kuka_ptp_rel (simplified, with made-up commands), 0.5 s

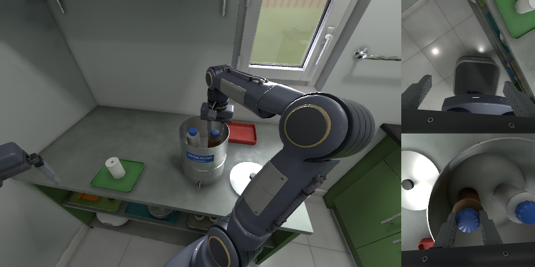R joints 8 -3 -12 94 -19 83 -145, 337 -415 237, 0 0 -100, 81 59 0, 33. L joints -27 18 2 75 -18 96 28, 429 122 311, 0 0 -100, 0 -100 0, 110. Torso joints 412. Base. Head -43 42. Camera 33 -57 652, 55 -50 -67, -68 -74 0

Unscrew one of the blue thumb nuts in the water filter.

R: PTP_REL {A1 -0.25, A2 -0.02, A3 -0.35, A4 -0.06, A5 0.07, A6 0.10, A7 -12.89}
R: GRIP(44.0)
